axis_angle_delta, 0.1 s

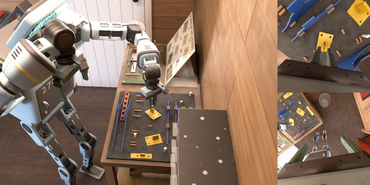R 396 -171 490, 0 0 -100, 0 -100 0, 110. L 499 214 74, 3 -11 -99, -45 -89 8, 20. Base. Camera 932 -653 1124, -36 61 -70, 88 47 -5

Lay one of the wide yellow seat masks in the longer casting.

right position: 0.0 0.0 0.0
left position: 0.1 -0.3 -2.2; rotation: 0.71 -0.69 0.15 0.3
base: 0.0 0.0 0.0
